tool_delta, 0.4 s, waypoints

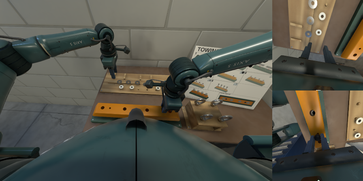R 127 372 192, 0 100 -1, 7 1 100, 21. L -127 354 402, 0 100 0, -6 0 -100, 40. Base. Head 0 52. Camera 1336, 0 79 62, 100 0 0

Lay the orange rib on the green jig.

R500501511500500500492 L500500500500500500500 B500500500 E501500
